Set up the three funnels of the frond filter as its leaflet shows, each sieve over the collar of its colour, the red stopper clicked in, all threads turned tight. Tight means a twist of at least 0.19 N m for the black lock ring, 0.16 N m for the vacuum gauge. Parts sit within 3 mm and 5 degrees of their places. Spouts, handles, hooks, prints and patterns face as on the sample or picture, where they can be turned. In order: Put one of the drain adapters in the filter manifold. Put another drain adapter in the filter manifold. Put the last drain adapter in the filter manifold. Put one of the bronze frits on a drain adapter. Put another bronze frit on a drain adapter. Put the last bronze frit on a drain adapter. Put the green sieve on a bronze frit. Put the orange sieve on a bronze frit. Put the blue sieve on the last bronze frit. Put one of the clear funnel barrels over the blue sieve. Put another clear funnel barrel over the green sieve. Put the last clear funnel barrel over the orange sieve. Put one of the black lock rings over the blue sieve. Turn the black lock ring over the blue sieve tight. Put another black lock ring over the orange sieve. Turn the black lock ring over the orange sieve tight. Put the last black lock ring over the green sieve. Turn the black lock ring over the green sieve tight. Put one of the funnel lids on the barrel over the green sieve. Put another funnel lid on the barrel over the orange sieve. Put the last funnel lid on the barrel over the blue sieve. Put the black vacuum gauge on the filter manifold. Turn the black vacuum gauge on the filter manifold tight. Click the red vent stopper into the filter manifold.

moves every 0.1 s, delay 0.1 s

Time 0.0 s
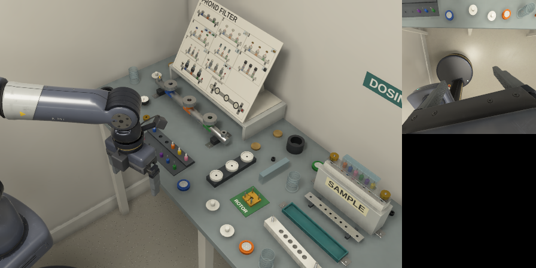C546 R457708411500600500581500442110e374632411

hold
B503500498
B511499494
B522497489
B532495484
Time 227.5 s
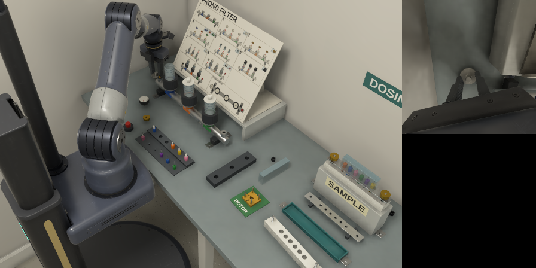C546 R453774607500600500584500445030e440671536

hold
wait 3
R500498499
hold
hold
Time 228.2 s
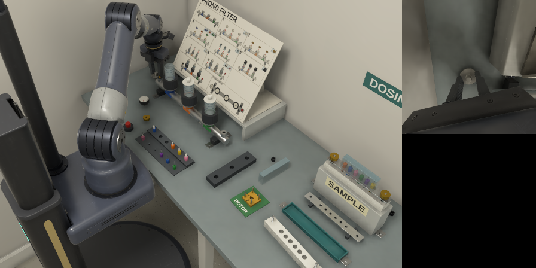C546 R453774607500600500584500445030e440671536

hold
R499499499500500500480
hold
hold
hold
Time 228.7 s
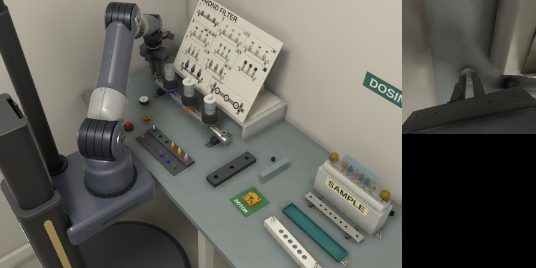C546 R453774607500600500584500445013e440671536

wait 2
R500496499500500500497
R500490499500500500497
R501478498500502500506
R502465496500504500500
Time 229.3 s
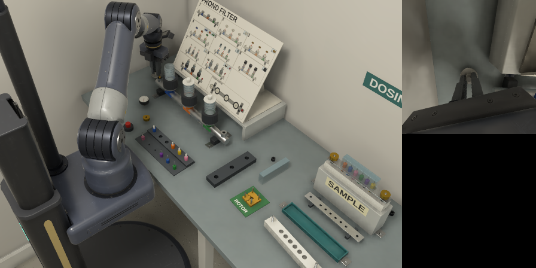C546 R453772607500600500584500445013e440670535

R505455490500505500500
R508450483500507500500
R512451475500508500500
R516456466500509500500
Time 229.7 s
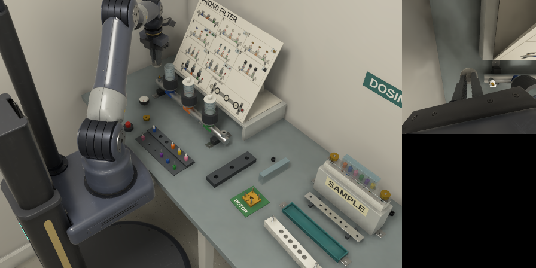C546 R455752602500600500578500437013e440657524

R519464459500510500500
R521470456500510500500
R521474456499509500500
R519478460499508500500
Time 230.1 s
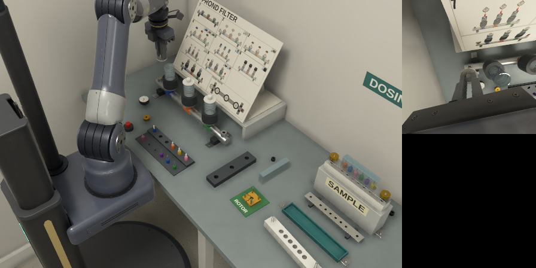C546 R462738586500600501569501428013e441646511

R516482467499507500500
R511488477500506500500
R505493488500504500500
R502497495
